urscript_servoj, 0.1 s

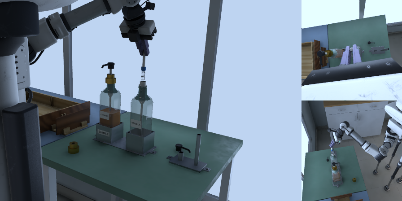R joints -37 104 62 90 101 92 -44, 850 -97 377, 58 -9 -81, -16 -99 0, 9. Torso joints 581. Base. Camera -139 -397 491, 93 25 -27, 27 -96 5
servoj([-0.6413, 1.8220, 1.0879, 1.5622, 1.7657, 1.6103, -0.7646])
rq_move(235)
set_torso([0.581])
set_base([0.000, 0.000, 0.0000])

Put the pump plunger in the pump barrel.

servoj([-0.6597, 1.7831, 1.1159, 1.6182, 1.7915, 1.5827, -0.7930])
rq_move(255)
